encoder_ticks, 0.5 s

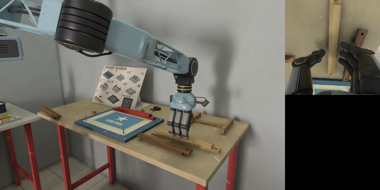R joints 64 99 74 82 82 -73 -3, 736 -308 55, -1 0 -100, -91 -41 1, 43, tips 0 -35 176, 30 31 178, 0 31 178, -30 31 178. Torso joints 789. Camera 169 -948 433, 48 84 -25, 86 -50 -2
2775,3179,2885,2983,2986,1216,2009,43,0,-35,176,30,31,178,0,31,178,-30,31,178,789

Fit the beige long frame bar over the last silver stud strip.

2769,3204,2875,2961,2968,1231,1995,42,0,-34,176,30,31,178,0,31,178,-30,32,178,789
